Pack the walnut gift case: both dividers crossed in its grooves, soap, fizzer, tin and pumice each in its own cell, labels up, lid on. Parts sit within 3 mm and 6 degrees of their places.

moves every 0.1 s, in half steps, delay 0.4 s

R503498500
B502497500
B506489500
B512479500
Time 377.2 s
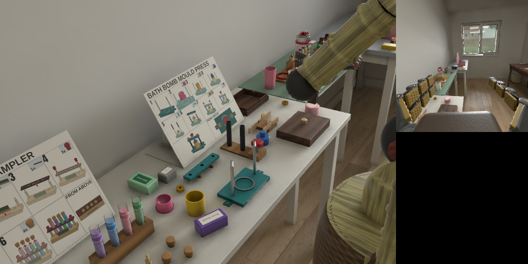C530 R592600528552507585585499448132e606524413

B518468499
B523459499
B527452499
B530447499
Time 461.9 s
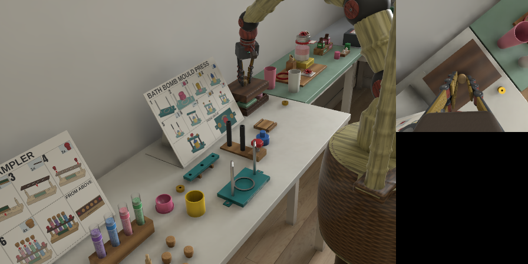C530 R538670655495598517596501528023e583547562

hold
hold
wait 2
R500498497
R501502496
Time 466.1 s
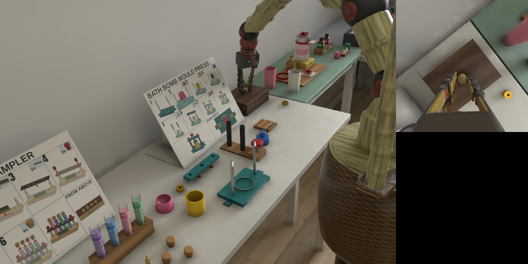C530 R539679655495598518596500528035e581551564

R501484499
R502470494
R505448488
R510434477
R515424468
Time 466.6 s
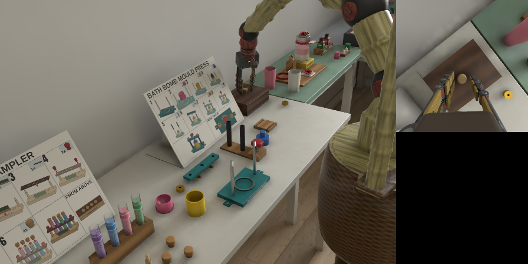C530 R538679655495598518596500528042e581551564

R519428461
R520436456
R521446455
R519458461
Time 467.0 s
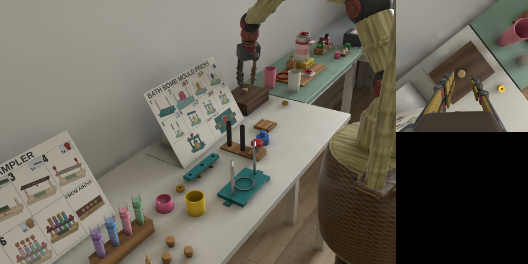C530 R540668652494598518596500528042e583545560

R517468469
R511478478
R508486485
hold
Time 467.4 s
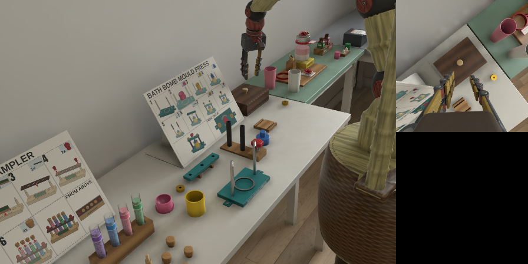C530 R544656643494598519596500528042e588533551

R501496496
hold
hold
hold
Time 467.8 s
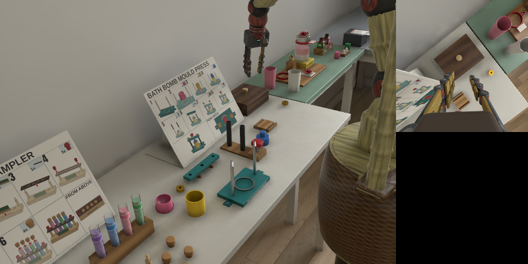C530 R546652639495598518596500528042e590528547

hold
hold
hold
hold
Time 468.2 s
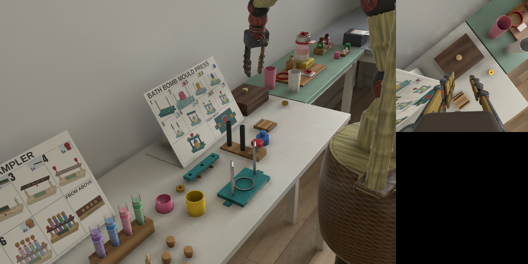C530 R546652639495598518596500528042e590528546

hold
hold
hold
hold
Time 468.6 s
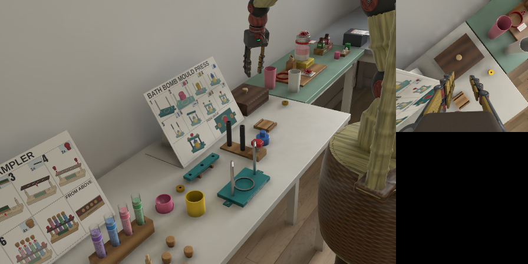C530 R546652639495598518596500528042e590528546

done
